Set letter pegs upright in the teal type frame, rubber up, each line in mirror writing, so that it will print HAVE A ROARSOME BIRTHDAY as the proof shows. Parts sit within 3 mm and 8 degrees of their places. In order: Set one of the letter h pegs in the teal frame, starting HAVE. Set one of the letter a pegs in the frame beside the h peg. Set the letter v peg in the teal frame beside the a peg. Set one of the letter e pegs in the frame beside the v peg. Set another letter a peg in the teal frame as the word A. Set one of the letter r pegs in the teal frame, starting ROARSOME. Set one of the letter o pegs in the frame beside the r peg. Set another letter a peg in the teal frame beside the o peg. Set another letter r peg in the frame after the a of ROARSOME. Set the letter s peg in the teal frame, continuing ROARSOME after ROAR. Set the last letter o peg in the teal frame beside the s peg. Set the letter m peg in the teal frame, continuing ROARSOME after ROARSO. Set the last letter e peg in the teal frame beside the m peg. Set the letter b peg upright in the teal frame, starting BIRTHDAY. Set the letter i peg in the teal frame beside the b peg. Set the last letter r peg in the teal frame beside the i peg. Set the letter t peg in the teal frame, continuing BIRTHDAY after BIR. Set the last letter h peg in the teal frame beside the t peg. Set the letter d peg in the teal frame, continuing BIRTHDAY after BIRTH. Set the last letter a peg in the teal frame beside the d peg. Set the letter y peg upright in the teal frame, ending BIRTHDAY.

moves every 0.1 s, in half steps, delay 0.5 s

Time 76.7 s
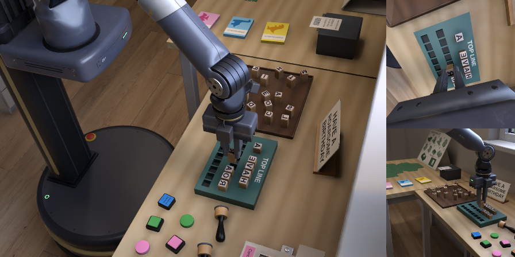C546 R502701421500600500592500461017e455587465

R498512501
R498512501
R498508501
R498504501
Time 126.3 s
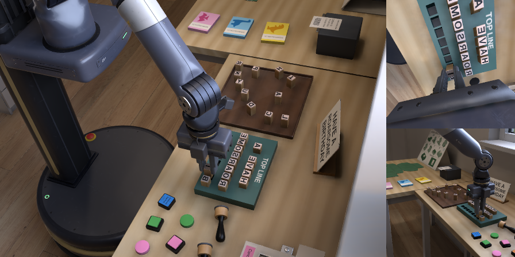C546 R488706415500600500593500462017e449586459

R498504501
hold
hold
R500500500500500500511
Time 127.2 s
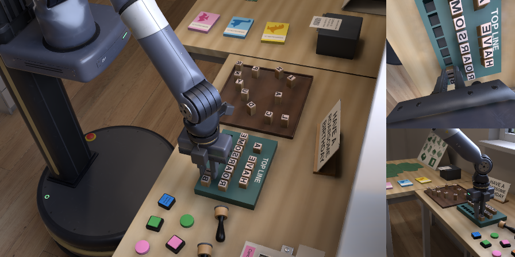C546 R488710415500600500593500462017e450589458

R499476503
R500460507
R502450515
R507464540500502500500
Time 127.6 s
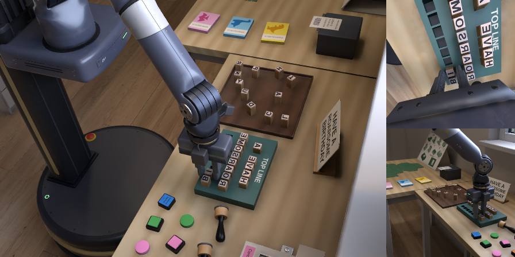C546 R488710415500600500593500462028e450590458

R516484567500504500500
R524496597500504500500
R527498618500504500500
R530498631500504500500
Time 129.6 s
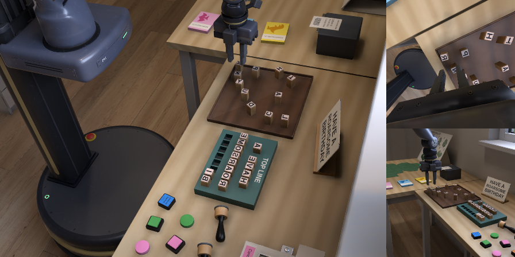C546 R511702510500600499587499451028e465572514

hold
hold
R497498499
hold
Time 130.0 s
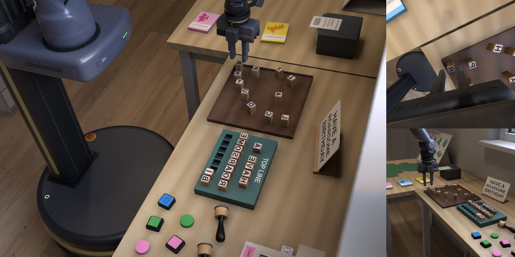C546 R513705515500600500587500451028e468575517

hold
hold
R496498498
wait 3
R499506498
R499514498
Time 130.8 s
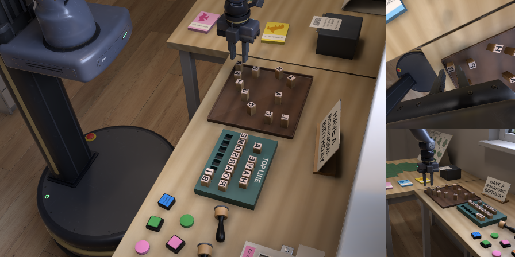C546 R513705515500600500587500451028e468575517

R497520499
R497522499
R499518498
R499512498499500498472
hold
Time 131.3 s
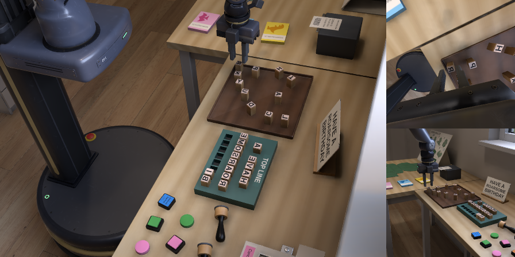C546 R512706515500600500587500451028e468575517

R498500501
hold
R497498499
R497488499
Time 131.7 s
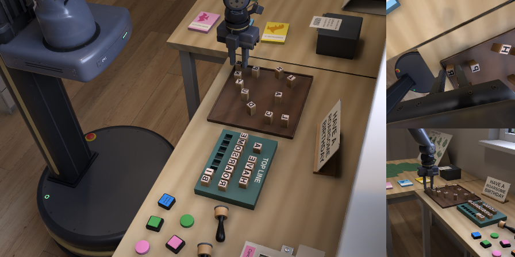C546 R512711515500600500587500451027e470578517

R497474499
R498452497
R497436490
R489442469
R484466445501498502500
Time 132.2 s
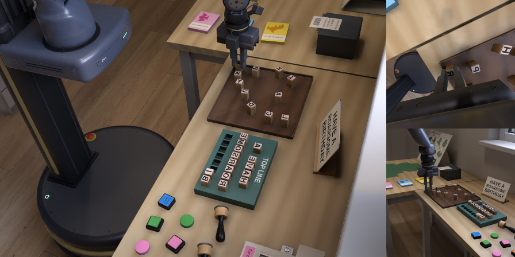C546 R512711515500600499587499451017e471579517

R479484417
R475494394500496500500
R470498381
R469500379500496500500
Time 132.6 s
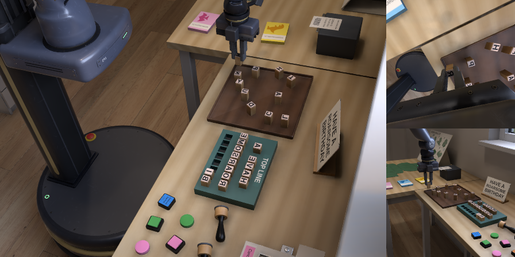C546 R512702514501600499587499451017e466572516

R470500376500494500500
R472500380497494499500
R471498378497496499500
R471498378498496501500
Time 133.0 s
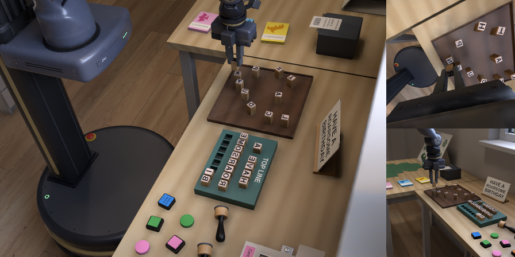C546 R508697498500600500588500452017e461569506

R471498378498494501500
R470500381
R469498379499496498500
R472500384500496500500
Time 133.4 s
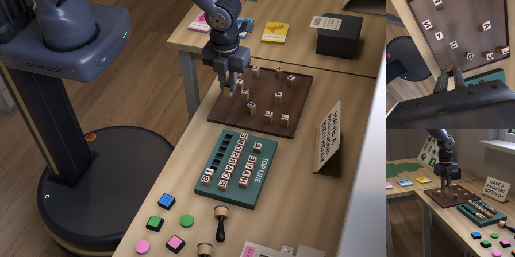C546 R502698472500600501590500456017e457570491

R475504397498496501500
R478512418498496501500
R487514450
R495512475
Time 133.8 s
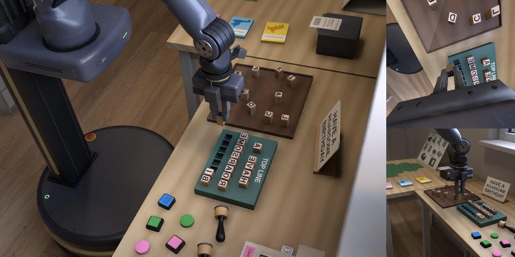C546 R496697445500600500591500459017e453573477

R498506492
hold
hold
hold
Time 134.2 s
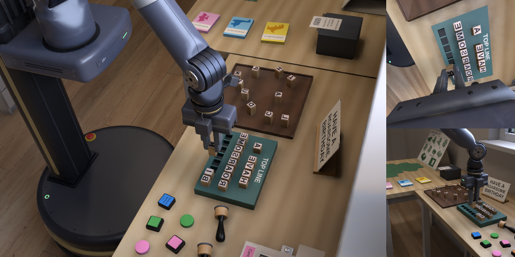C546 R490699423500600500592500461017e449580465

hold
hold
R499498503
R500498504
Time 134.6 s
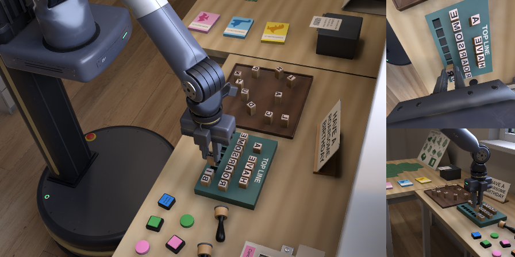C546 R490701420500600500592500462017e449582463

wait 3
R497508499
R497516499
R497524499
R498524501
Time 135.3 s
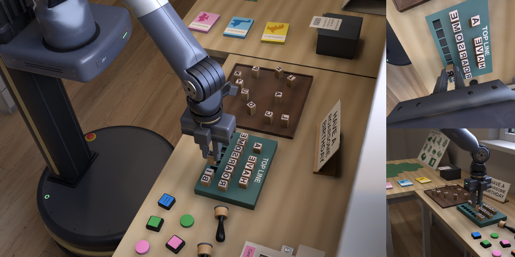C546 R490701420500600500592500462017e449582463

R498520501
R498514501
R498512501
R498512501
R498512501
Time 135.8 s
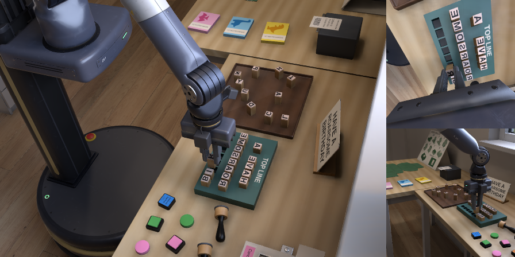C546 R490704420500600500592500462017e450584462

R498510501
hold
hold
hold
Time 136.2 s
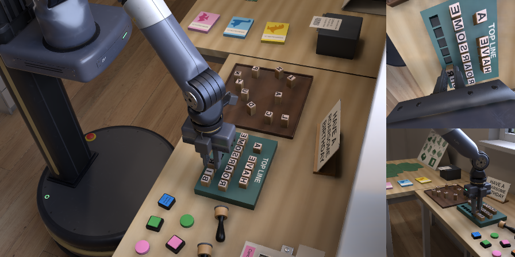C546 R490708420500600500592500462017e451586461

R498498501500500500511
hold
hold
hold
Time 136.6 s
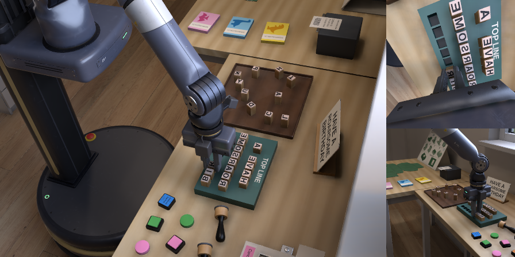C546 R490710420500600500592500462017e451588461

R498492501
R498482501
R499468503
R503456505499498498500
